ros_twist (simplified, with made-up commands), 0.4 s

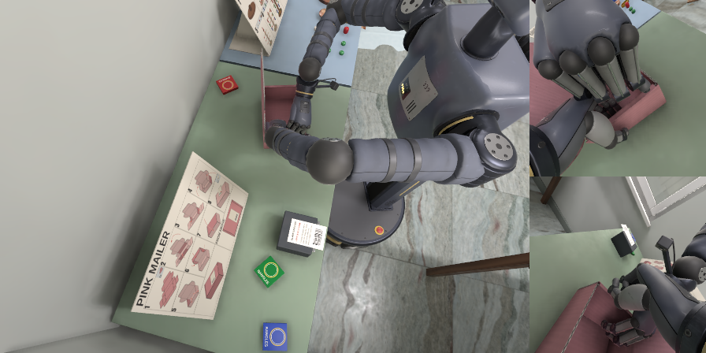R 401 -59 93, 31 13 -94, -3 99 13, 0, tips 35 65 102, 20 42 63, 5 41 64, -10 38 58, -22 38 55. L 455 -65 39, 0 0 -100, 11 99 0, 35, tips 16 -23 123, 20 -74 125, 3 -72 125, -13 -71 121, -28 -73 110. Base. Camera 546 470 973, -3 -38 -92, -100 6 1

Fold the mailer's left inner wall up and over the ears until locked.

right_twist: {linear: {x: 0.000, y: 0.000, z: 0.000}, angular: {x: 0.00, y: 0.00, z: 0.00}}
right_gripper: {position: 0.000}
right_thumb: {thumb_x: 0.000, thumb_y: 0.000, thumb_z: 0.000}
right_index: {index_x: 0.000, index_y: 0.000, index_z: 0.000}
right_middle: {middle_x: 0.000, middle_y: 0.000, middle_z: 0.000}
right_ring: {ring_x: 0.000, ring_y: 0.000, ring_z: 0.000}
right_little: {little_x: 0.000, little_y: 0.000, little_z: 0.000}
left_twist: {linear: {x: 0.002, y: 0.002, z: -0.015}, angular: {x: -0.03, y: 0.01, z: 0.00}}
left_gripper: {position: 0.033}
left_thumb: {thumb_x: 0.000, thumb_y: -0.017, thumb_z: 0.001}
left_index: {index_x: 0.002, index_y: -0.006, index_z: 0.001}
left_middle: {middle_x: 0.003, middle_y: -0.002, middle_z: 0.002}
left_ring: {ring_x: 0.000, ring_y: 0.011, ring_z: 0.000}
left_little: {little_x: 0.000, little_y: 0.010, little_z: 0.000}
cmd_vel: {linear: {x: 0.000, y: 0.000}, angular: {z: 0.000}}
